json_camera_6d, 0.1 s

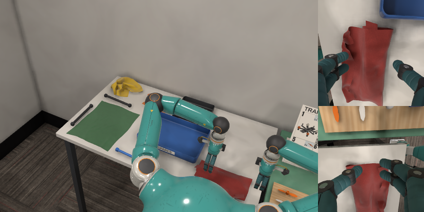R 433 326 1306, -5 77 63, -43 56 -71, 29, tips 0 -24 145, 12 23 147, -12 23 147. L 243 260 1410, -5 77 63, 45 -55 70, 77, tips 0 48 146, 12 -47 147, -12 -47 147. Base. Camera 1163, 5 -77 -64
{"right": {"position": [0.433, 0.326, 1.306], "rotation": [0.902, 0.306, -0.305, -0.429, 0.555, -0.713], "gripper": 0.029, "thumb": [0.000, -0.024, 0.145], "index": [0.012, 0.023, 0.147], "middle": [-0.012, 0.023, 0.147]}, "left": {"position": [0.243, 0.260, 1.410], "rotation": [-0.893, -0.318, 0.317, 0.447, -0.551, 0.705], "gripper": 0.077, "thumb": [0.000, 0.048, 0.146], "index": [0.012, -0.047, 0.147], "middle": [-0.012, -0.047, 0.147]}, "base": [0.000, 0.000, 0.000]}

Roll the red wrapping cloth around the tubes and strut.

{"right": {"position": [0.433, 0.327, 1.306], "rotation": [0.902, 0.306, -0.305, -0.429, 0.555, -0.713], "gripper": 0.030, "thumb": [0.000, -0.024, 0.145], "index": [0.012, 0.023, 0.147], "middle": [-0.012, 0.023, 0.147]}, "left": {"position": [0.260, 0.265, 1.408], "rotation": [-0.893, -0.319, 0.317, 0.447, -0.552, 0.704], "gripper": 0.068, "thumb": [0.000, 0.043, 0.146], "index": [0.012, -0.042, 0.147], "middle": [-0.012, -0.043, 0.147]}, "base": [0.000, 0.000, 0.000]}
